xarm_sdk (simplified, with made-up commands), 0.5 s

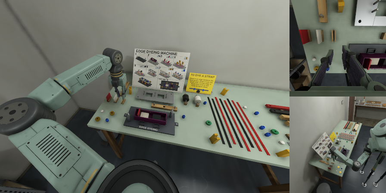R 724 65 107, -1 0 -100, -35 -94 0, 26. Base. Camera 237 -12 550, 71 -11 -70, -15 -99 0
arm.set_servo_cartesian([724.5, 65.1, 107.3, 179.7, 0.4, -20.4])
arm.set_gripper_position(184)
base.move(0.0, 0.0, 0.0)

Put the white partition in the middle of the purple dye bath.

arm.set_servo_cartesian([784.7, 115.7, 89.9, 180.2, 0.1, -20.4])
base.move(0.0, 0.1, 0.0)
